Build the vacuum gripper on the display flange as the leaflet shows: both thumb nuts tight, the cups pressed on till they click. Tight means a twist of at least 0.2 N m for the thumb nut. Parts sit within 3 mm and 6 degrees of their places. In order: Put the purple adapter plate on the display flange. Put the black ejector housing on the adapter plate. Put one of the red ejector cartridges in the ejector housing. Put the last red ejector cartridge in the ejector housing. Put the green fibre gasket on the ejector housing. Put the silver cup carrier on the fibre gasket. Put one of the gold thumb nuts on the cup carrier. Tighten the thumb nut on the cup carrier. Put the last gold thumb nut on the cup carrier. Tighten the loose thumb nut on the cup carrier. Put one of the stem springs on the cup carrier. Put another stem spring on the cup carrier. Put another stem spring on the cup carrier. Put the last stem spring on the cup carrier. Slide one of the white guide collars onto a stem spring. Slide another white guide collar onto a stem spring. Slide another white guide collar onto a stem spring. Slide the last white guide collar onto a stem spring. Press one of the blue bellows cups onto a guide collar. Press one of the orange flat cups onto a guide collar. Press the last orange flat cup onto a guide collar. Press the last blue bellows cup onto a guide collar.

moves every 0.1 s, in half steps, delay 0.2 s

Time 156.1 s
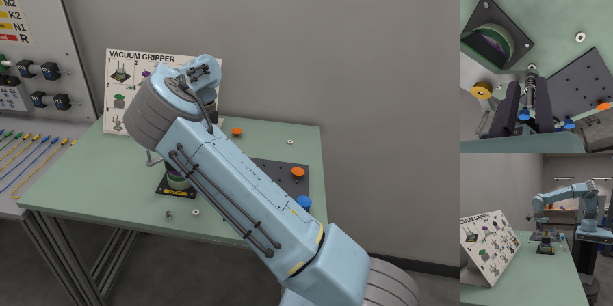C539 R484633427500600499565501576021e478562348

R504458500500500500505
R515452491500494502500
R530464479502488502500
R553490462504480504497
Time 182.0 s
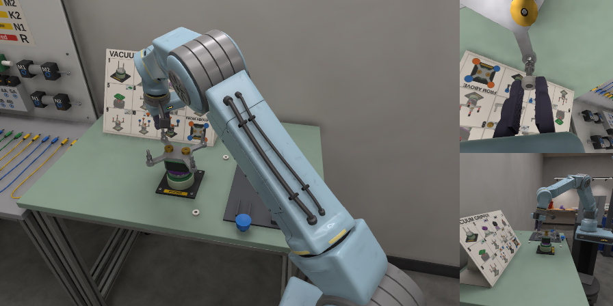C539 R452625429489598514417499444016e495547354

R500512500
R500506500
hold
hold
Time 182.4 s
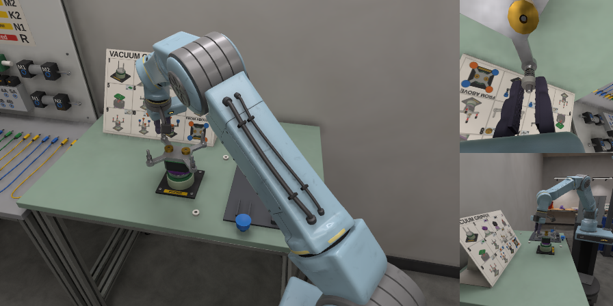C539 R452628429489598515417499444016e494548355

R500500500500500500514
R500500500500500500509
hold
hold
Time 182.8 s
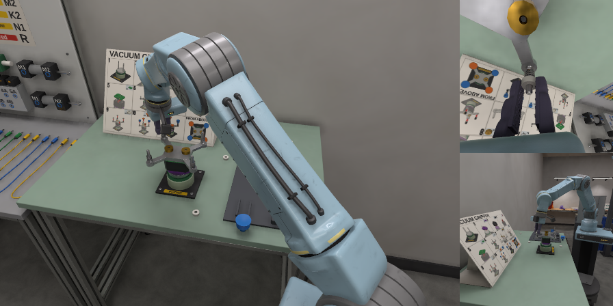C539 R452629429489598515417499444017e494549355

hold
R498500498
R496496496
R500478494
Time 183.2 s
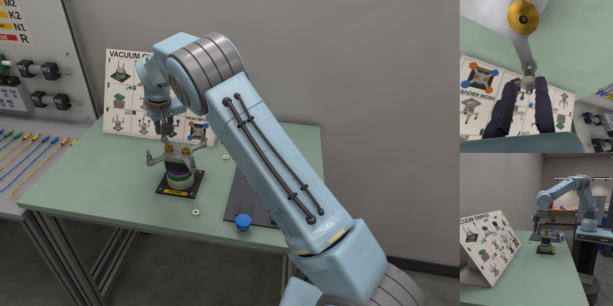C539 R452629429489598515417499444026e494549355

R507458493500500500505
R530448498498500500500
R555456506496500496500
R576494518494500495497
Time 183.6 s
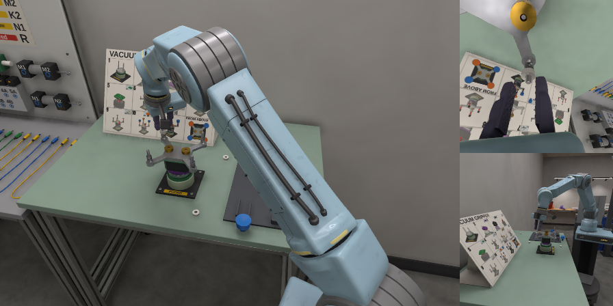C539 R452623428489598514417499444031e495546353

R582536525492500495500
R589556531490500495500
R587558531492500495500
R585558529491500493500
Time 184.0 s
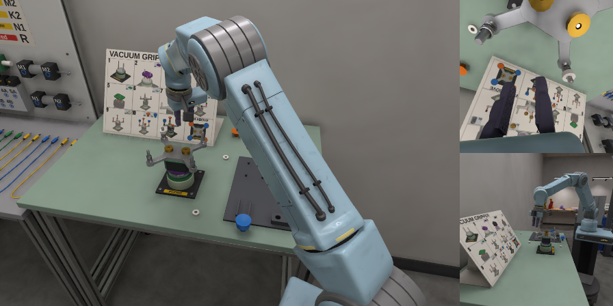C539 R469624432492599509417499444028e502543356

R583560529491500493500
R579568528494500495500
R570578522494500495500
R549586516
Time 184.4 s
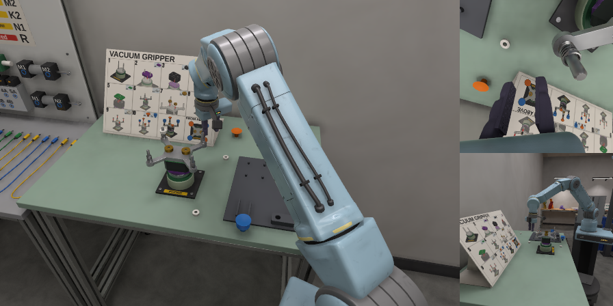C539 R487637439497600503417499444028e508548366

R531588512498500498500
R519574507498500498500e494544525
R506552502
R500526500
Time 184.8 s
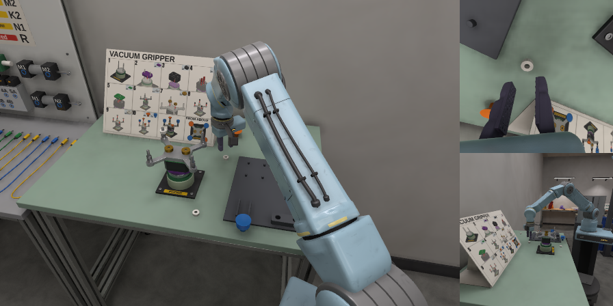C539 R497655442499600500417499444028e511558375

hold
hold
hold
hold
R500506498
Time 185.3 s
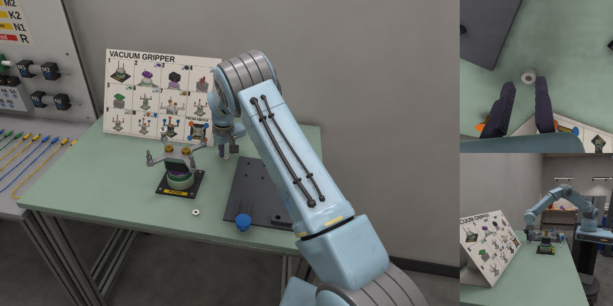C539 R497660442499600499417499444028e510562377

R500512498
R500516500
R500518500500500500494
R502512500
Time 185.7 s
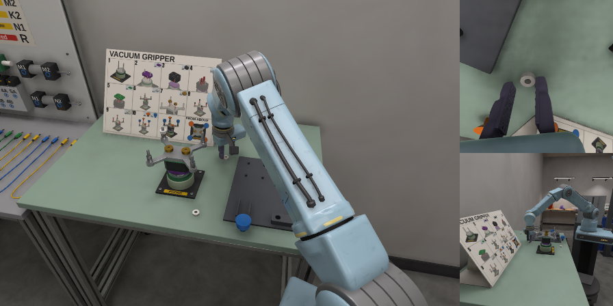C539 R497662442499600499417499444028e510563377

R502504502
R502500502
hold
R500500500500500500488
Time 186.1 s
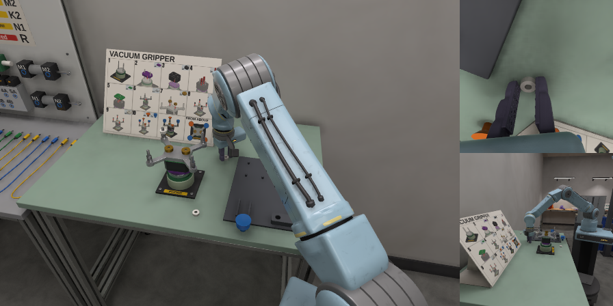C539 R498664442499600499417499444022e510564378

hold
hold
hold
R500498500
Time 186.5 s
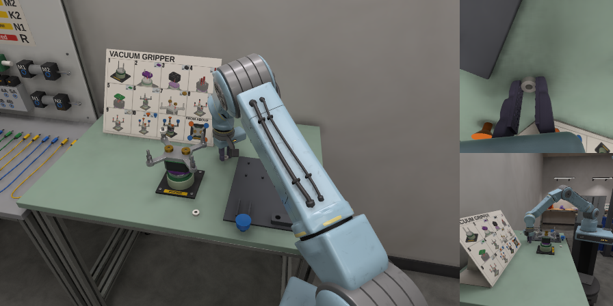C539 R498664442499600499417499444017e510564378

R500486500
R500472500
R500458498
R500452498
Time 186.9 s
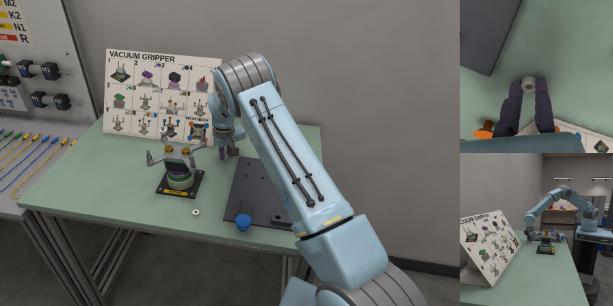C539 R498663442499600499417499444017e510564377

R500456498
R498468498
R498484500
hold
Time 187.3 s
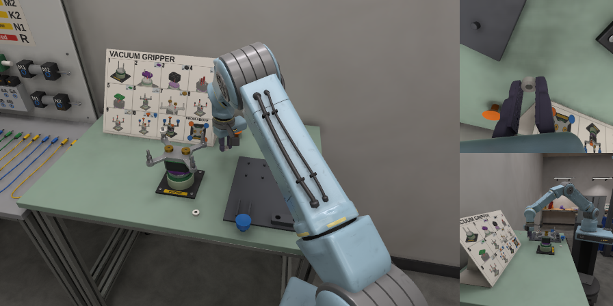C539 R498654442499600500417499444017e511558375

R500500500
hold
R500496500
R500476500
R498448498
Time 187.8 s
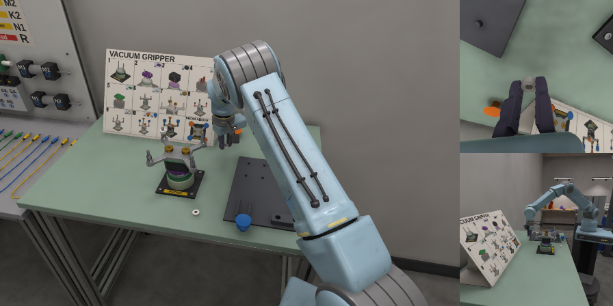C539 R497651442499600499417499444017e511557374

R493418493
R487404485
R473404470
R460414455500500500500
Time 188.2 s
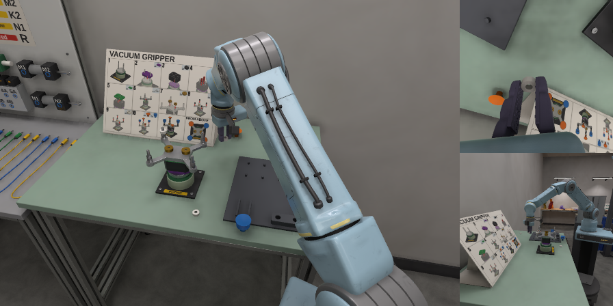C539 R497641441499600499417499444017e512551371

R445436438
R440462433
R454490448500500500500
R471508466
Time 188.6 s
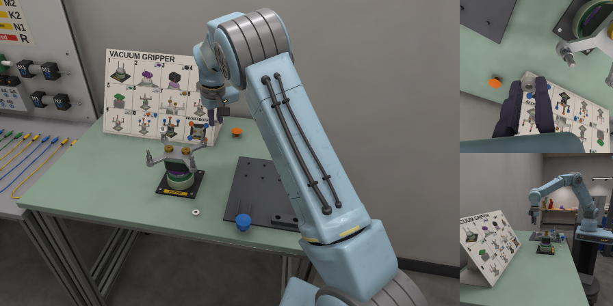C539 R489623432499600500417499444017e510540359

R487510485
hold
hold
hold
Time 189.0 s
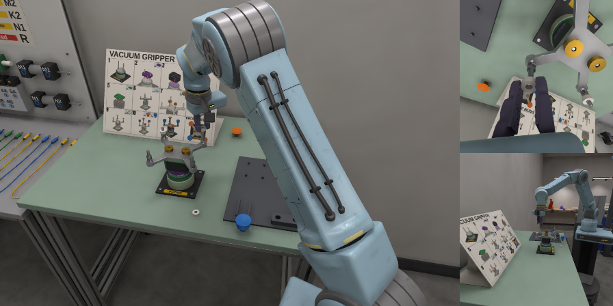C539 R482622424499600500417499444017e508537354

R500504502
R500506502
R498508502
R498506500498502500500
R500508500
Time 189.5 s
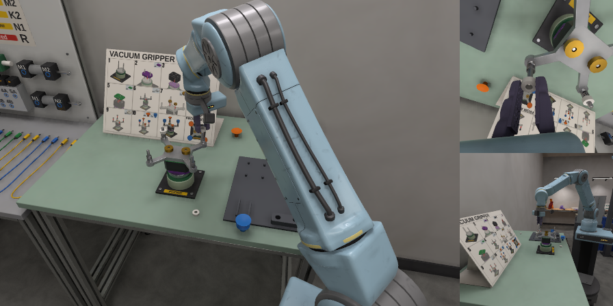C539 R481623424499600500417499444017e507537354

R500512502500500500500
R500518500
R500522500
R500520500
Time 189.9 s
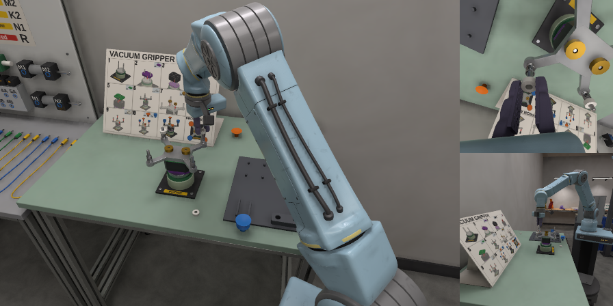C539 R481625424499600499417499444017e507538355

R500512500
R500506500
hold
hold
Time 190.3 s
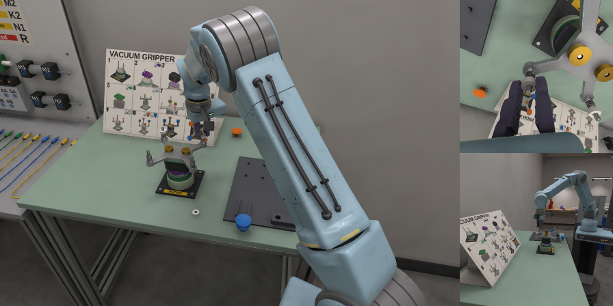C539 R481629424499600499417499444017e506540356

R500502500500500500515
R500502500500500500509
hold
hold
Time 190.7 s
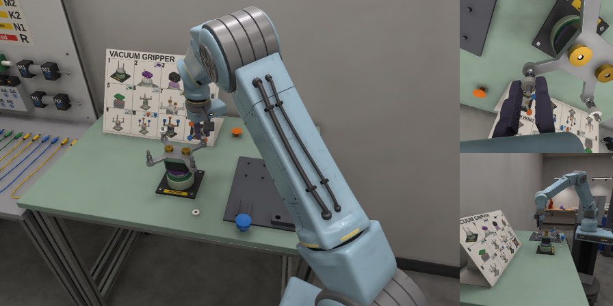C539 R481629424499600499417499444017e506540356

R500498500
R498498498
R496492498
R496472498
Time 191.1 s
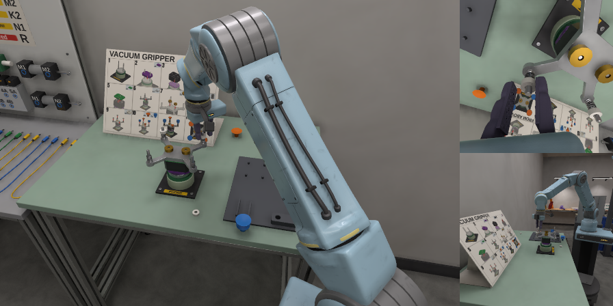C539 R481629424499600499417499444026e506540356

R506452504500500500504
R529444516
R555460530
R574500542
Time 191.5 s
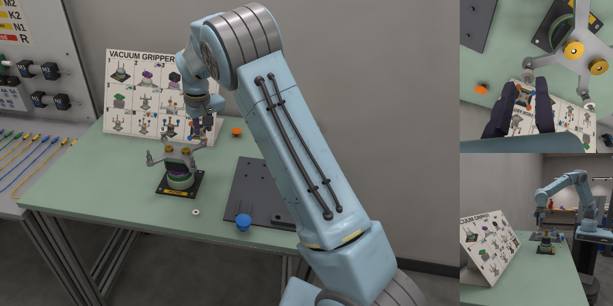C539 R481623424499600499417499444027e507538354

R582536548
R588552549
R588552549
R586550547502502500503
